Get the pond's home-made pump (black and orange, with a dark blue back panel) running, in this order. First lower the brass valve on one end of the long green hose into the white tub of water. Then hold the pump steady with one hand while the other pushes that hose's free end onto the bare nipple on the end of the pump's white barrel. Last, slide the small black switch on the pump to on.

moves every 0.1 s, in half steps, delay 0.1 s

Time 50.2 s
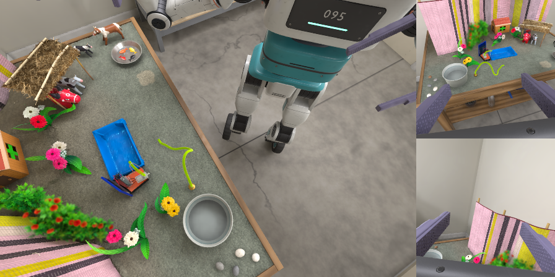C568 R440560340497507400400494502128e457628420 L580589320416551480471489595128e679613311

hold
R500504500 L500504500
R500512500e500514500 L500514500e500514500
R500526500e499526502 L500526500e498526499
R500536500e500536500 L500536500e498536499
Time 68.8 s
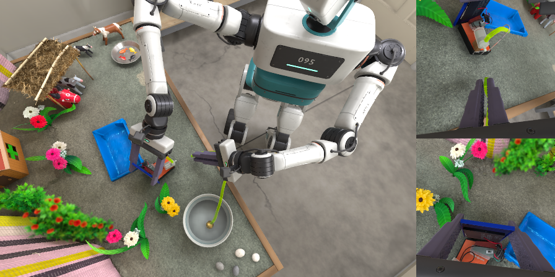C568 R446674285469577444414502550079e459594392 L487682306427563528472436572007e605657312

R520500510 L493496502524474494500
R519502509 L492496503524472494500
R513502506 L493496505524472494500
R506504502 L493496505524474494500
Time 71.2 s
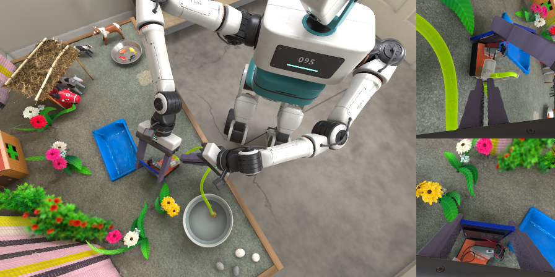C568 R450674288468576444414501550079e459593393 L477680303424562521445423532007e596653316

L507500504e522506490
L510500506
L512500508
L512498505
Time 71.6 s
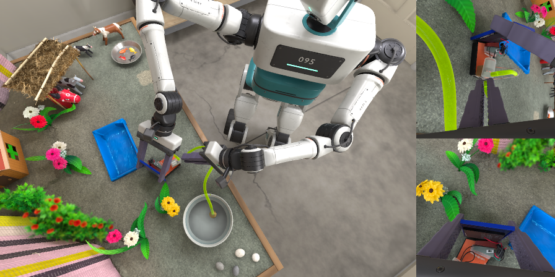C568 R450675288469577444414501550079e459593393 L479681304424562520445422532007e601654313

L507500504
hold
hold
hold
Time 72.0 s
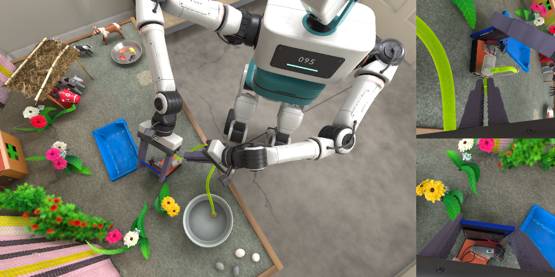C568 R451675288469577444414502550079e459593393 L480680305424561520446422531007e602655312

L506500502
L512500505
L513500506
L510500506
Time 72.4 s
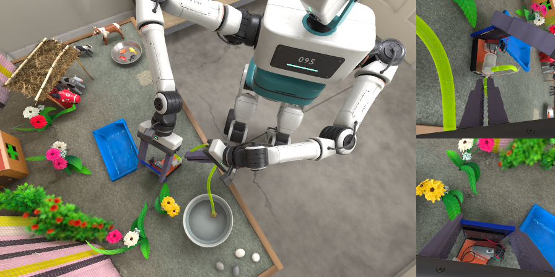C568 R451675288469577444414502550079e459593393 L481680305423561519446422531007e604655312

L506502505
hold
L500500500
hold
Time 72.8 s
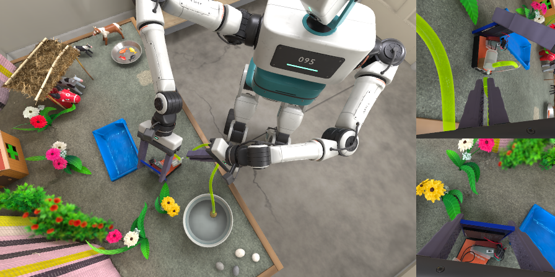C568 R451675288469577444414502550079e459593393 L483681306423561519446422531008e605656311

L500498500500502503500
L498500499498508506500
L497500497495516509500
L497500497492520512500
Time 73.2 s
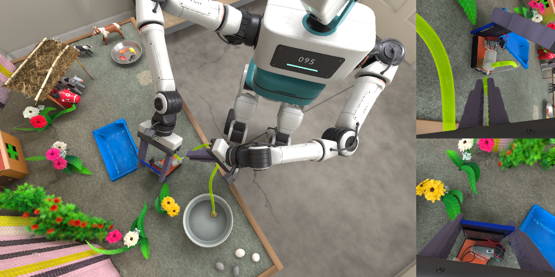C568 R451675288469577444414502550079e459593393 L483681306423559522449421535008e605657312

L498500496492518512500
L500502497496512507500
hold
L499500502
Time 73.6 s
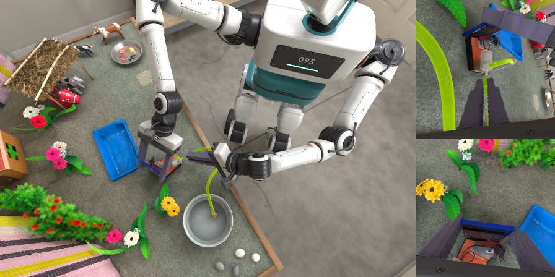C568 R451675288469577444414502550079e459593393 L482681305422555529459419543008e604658313

hold
hold
Le505486491
Le510472482
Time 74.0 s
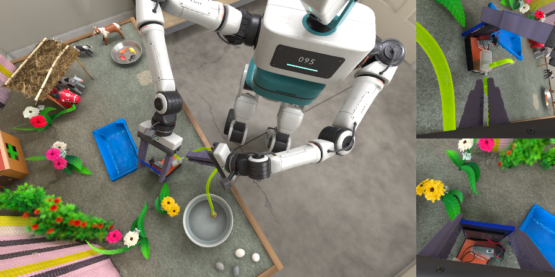C568 R451675288469577444414502550079e459593393 L482681306422555529459420543008e604658313

Le512466481
Le509468484
Le508464485
L497500497
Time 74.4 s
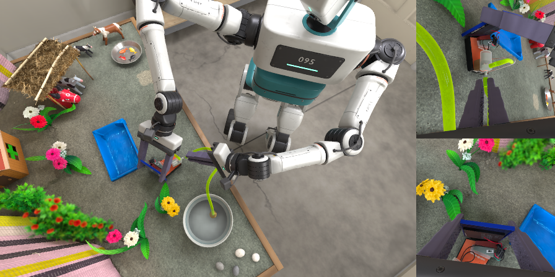C568 R451675288469577444414502550079e459593393 L482681306422555529459420543008e606651309

L493500496
L489500498
L488500495
L487500494
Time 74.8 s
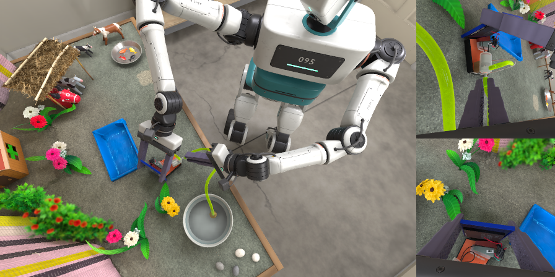C568 R451675288469577444414502550079e459593393 L481681305422555529459419543008e605648309

R501500498499498502500 L487500494
L487500491
L485498490
L483498485
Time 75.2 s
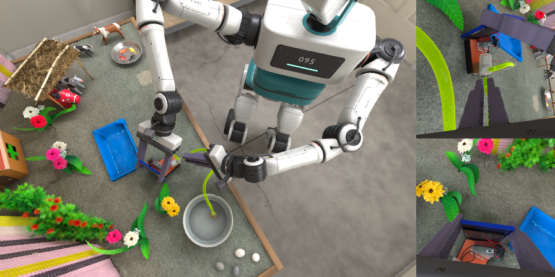C568 R450674288468576443413501550079e459593393 L479681304423556530459420543008e602647311

L487500491
L485500490
R509504502 L487502491
L487502494
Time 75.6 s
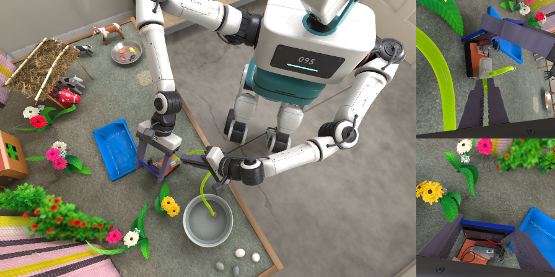C568 R450674288468576443414500550079e459593393 L477680303423556531459420543008e598646312

L488502492
hold
hold
L494500495
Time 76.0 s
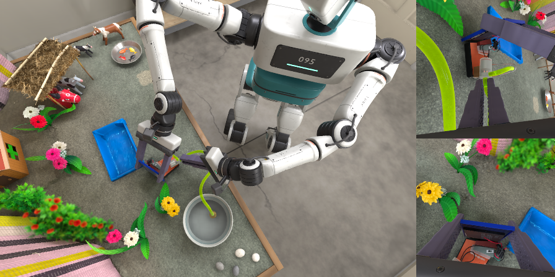C568 R449674288467576443414500550079e459593393 L477680303423556531459420543008e597646313

L498500499
L504500501499496502500
L507500504
L509500505
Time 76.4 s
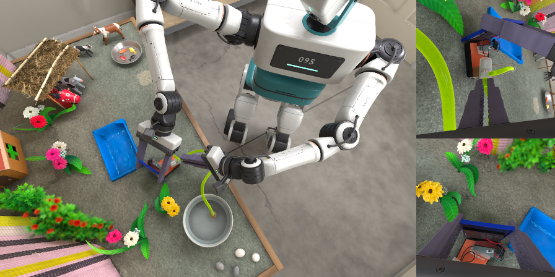C568 R450675288468576443413501550079e459593393 L478680303422556529459420543008e601647311

L510502506
L509502505
hold
hold
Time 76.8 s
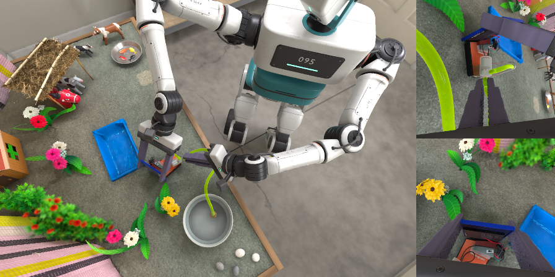C568 R451675288469577444413501549079e459593393 L480680304422555528459420543008e604647309

hold
L506500505
L513500509e521498489
L518500510e526494486
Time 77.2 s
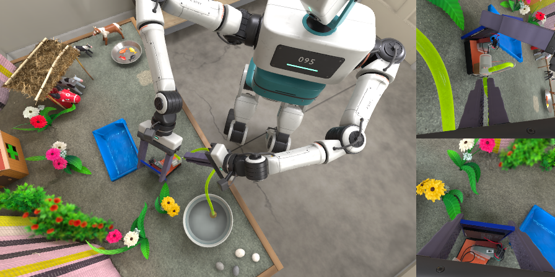C568 R451675288469577444413501549079e459593393 L481680305422556528459420543008e604648309

L518498510e525496487
R507498498500498500500 L515500510504502498500e514500493
R514494496500492500500 L512502508507502495500e504500498
R521494494499486502500 L511502512508502494500e503500500
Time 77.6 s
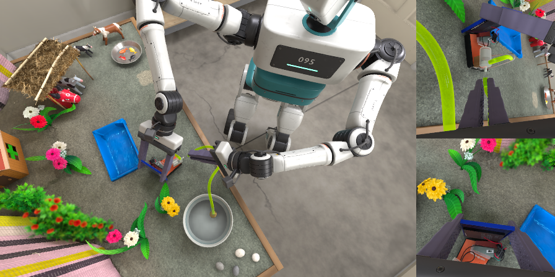C568 R452675288470577444412501548079e459593393 L484681307422556530458419542008e609647306

R528496495498482499500 L514500515511500494500e504502498
R534496495498480499500 L515500516511500494500
R535498493500478500500 L517502515511502494500
R532500494500478500500 L517502515512502492500
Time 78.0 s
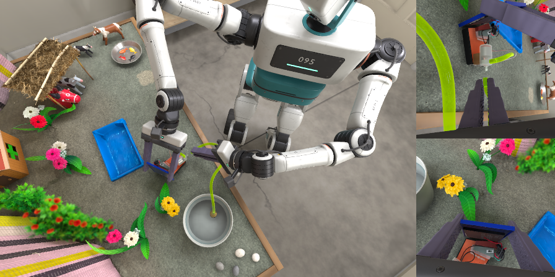C568 R458674287478576439407502536079e458593395 L487681310425557534454419536008e610647306

R531502495500482500500 L514502512509500492500
R521502497500488500500 L503502505507500495500
R510504498 L498502499
R503504500501498498500 L497500497
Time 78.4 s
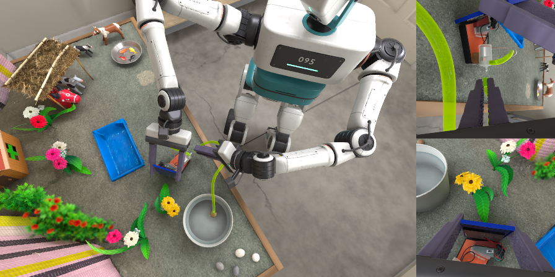C568 R464675286485576437403501524079e458594396 L489681312428558539451418531008e610647306

hold
hold
hold
hold
R504500495500494500500 L498500499501498498500
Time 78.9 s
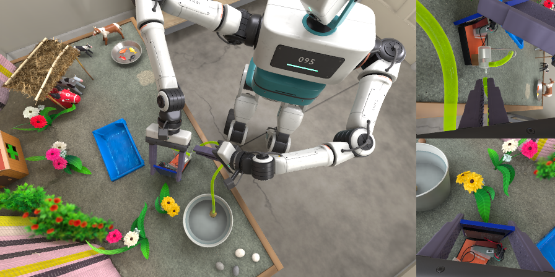C568 R464675286486577438403502524079e458594395 L489681312428558539451418531008e610647306

R507498492500490500500 L496500499504498498500
R509498492499488502500 L496500499506498500500
R511498491497488500500 L496500499506498500500
R511500491498488499500 L496500499506496500500
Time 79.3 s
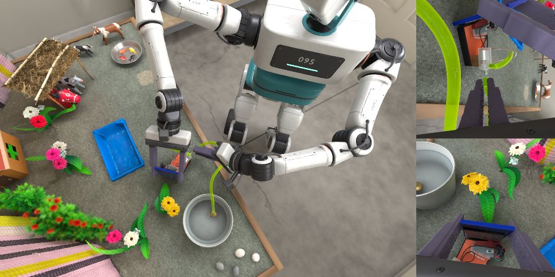C568 R466675284490577436401501516079e458595395 L488681312428557539450418528008e609647307

R508502494500490500500 L496500499506496500500
R504502495500494500500 L498500499504498498500
L500500500
hold
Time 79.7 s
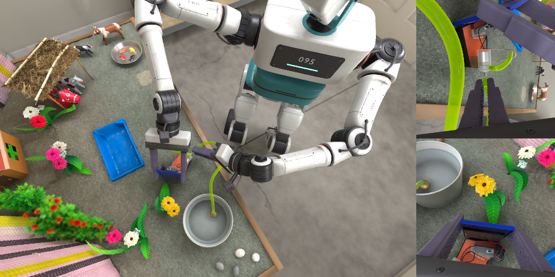C568 R467675283495577436401502510079e457596395 L488681311428556540449417524008e608647307

hold
L498500496
L497500495
L494500495
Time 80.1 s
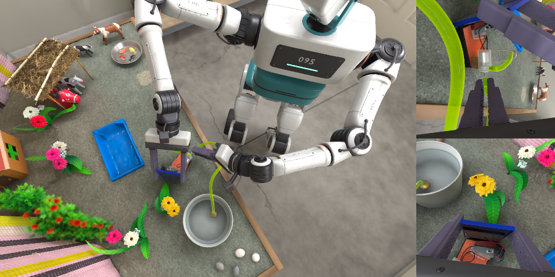C568 R467675283495577436401502511079e457596395 L487681311428556540449417524008e608647307

L494500495
L494500492
L494500492
hold
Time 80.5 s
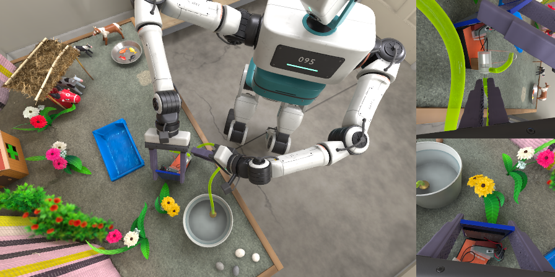C568 R467675283494576436401501511079e457596395 L487681310428556541449418524008e606647308

hold
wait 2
L501498498
L505498504
L502500504
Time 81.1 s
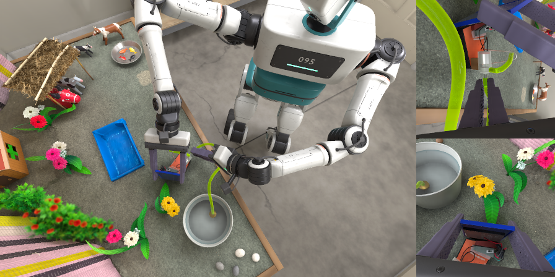C568 R467675283494577436401502511079e457596395 L487681310428557540449418524008e607647308

R502500501
L496502499
L495500496
L494500495
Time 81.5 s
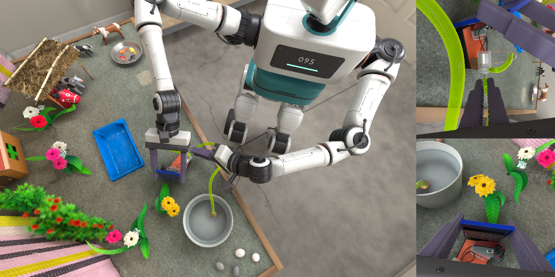C568 R467675283494577436401502510079e457596395 L487681311428556540449417524008e606647308

L494500492
hold
L497500492
hold
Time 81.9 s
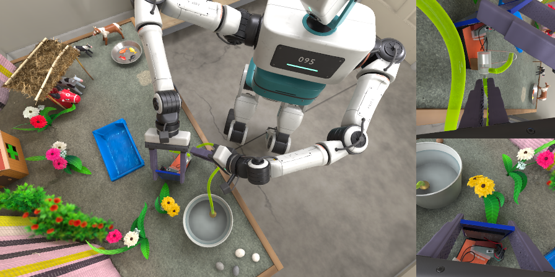C568 R467675283494576436401501510079e457596395 L486681311428556541449418524008e605647308

hold
L501498498
L505498504
L506498502
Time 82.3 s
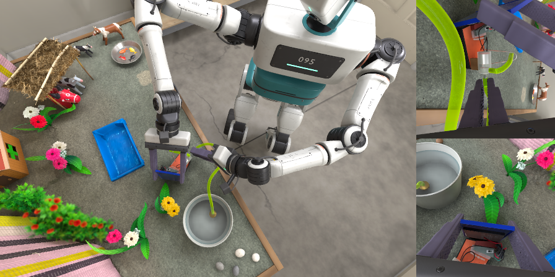C568 R467675283494576436401502511079e457596395 L486681311428557540449418524008e606647308

hold
L498500496
L497500495
L495500493
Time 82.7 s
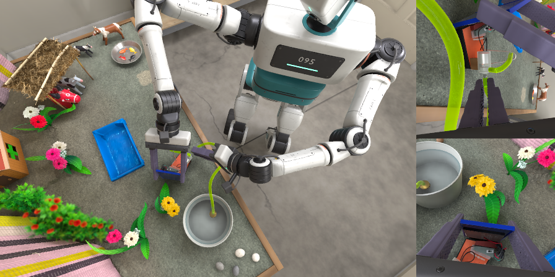C568 R467675283494577436401502511079e457596395 L487681311428556540449417524008e607647308

L495500490
hold
L497500492
hold
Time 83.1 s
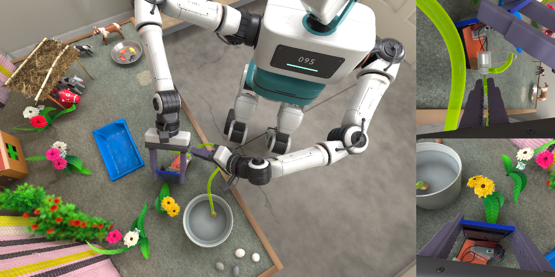C568 R467675283494576435401501511079e457596395 L486681310428556541449417524008e605647308

hold
L500500497
L502500501
L503500503
hold
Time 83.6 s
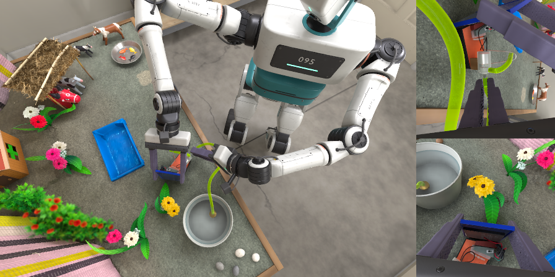C568 R467675283494576436401501511079e457596395 L486681311428556540449417524008e606647308

L500502497
L497502495
L492502491
L491502486
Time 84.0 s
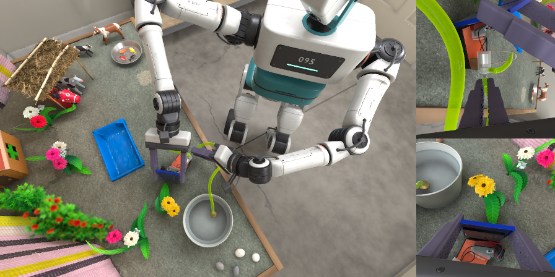C568 R467675283494576436401501511079e457596395 L486681311428556541449417524008e605647308

L490500484
L492498482
L495498485
L496498486
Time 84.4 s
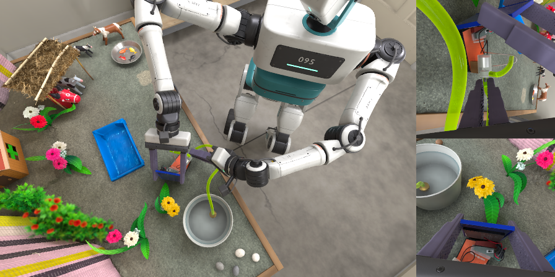C568 R467675282494576435401502511079e457596395 L485682309428556541449418524008e603647310

hold
hold
L502496494
L506496500
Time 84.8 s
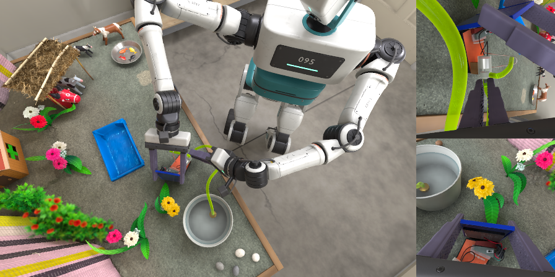C568 R467674282494576435401502511079e457596395 L485682309428556541449418524008e603646310

L507498504
L510498506
L511498509
L509498511
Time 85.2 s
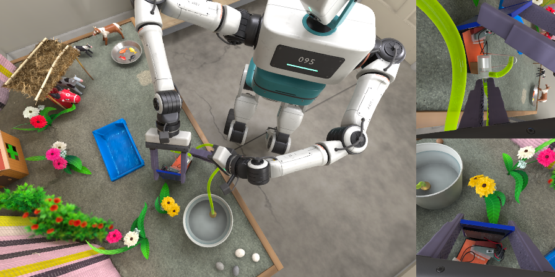C568 R467675283495577436401503511079e457596395 L486682310428556540449417524008e606647308

L508498507
hold
hold
hold
